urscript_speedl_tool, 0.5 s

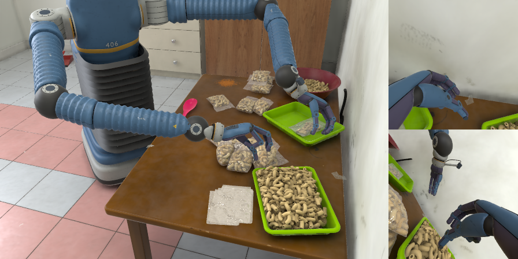R 191 688 935, 65 74 -17, 76 -64 11, 37, tips 15 16 144, 23 68 142, 6 68 142, -9 31 71. L 424 685 1048, 0 70 -71, -98 -13 -13, 38, tips 15 -15 144, 23 -67 142, 6 -68 142, -10 -69 138. Camera 1225, -2 53 85, 100 5 0

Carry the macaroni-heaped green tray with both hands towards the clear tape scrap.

speedl(in_tool([-0.216, -0.088, -0.009, 0.02, 0.00, 0.20]), a=5) # right
rq_move(174) # right
set_thumb([0.000, 0.000, 0.000]) # right
set_index([0.000, 0.000, 0.000]) # right
set_middle([0.000, 0.000, 0.000]) # right
set_ring([0.000, 0.000, 0.000]) # right
speedl(in_tool([0.092, 0.085, 0.138, -0.07, -0.02, 0.25]), a=5) # left
rq_move(173) # left
set_thumb([0.000, 0.000, 0.000]) # left
set_index([0.000, 0.000, 0.000]) # left
set_middle([0.000, 0.000, 0.000]) # left
set_ring([0.000, 0.000, 0.000]) # left
